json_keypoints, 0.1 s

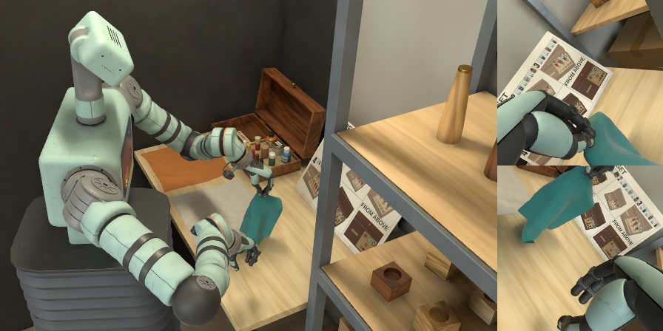R 366 -107 141, 0 0 -100, 82 57 0, 26, tips 13 20 104, 18 59 105, 3 59 105. L 432 92 216, 3 1 -100, -100 -6 -3, 0, tips 15 -39 103, 21 -43 104, 5 -41 105. Base. Camera 313 -1149 1218, 5 81 -59, 100 -6 0
{"right": {"points": [366.6, -107.0, 261.4, 347.3, -120.3, 141.4, 385.2, -93.9, 141.3], "thumb": [12.9, 20.1, 104.4], "index": [18.0, 58.7, 105.1], "middle": [3.2, 59.1, 104.9]}, "left": {"points": [428.5, 90.8, 336.2, 421.9, 91.1, 216.0, 441.8, 92.3, 216.5], "thumb": [14.7, -38.8, 103.4], "index": [20.6, -42.8, 103.6], "middle": [4.5, -40.9, 104.9]}, "base": [0.0, 0.0, 0.000]}

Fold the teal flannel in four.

{"right": {"points": [366.4, -107.3, 261.4, 347.2, -120.5, 141.4, 385.0, -94.3, 141.3], "thumb": [12.8, 20.3, 104.3], "index": [18.1, 58.7, 105.1], "middle": [3.2, 58.9, 104.8]}, "left": {"points": [438.1, 89.8, 353.7, 429.4, 90.6, 233.6, 449.4, 89.2, 233.8], "thumb": [16.0, -61.5, 91.2], "index": [16.8, -31.3, 97.9], "middle": [4.4, -32.3, 100.2]}}
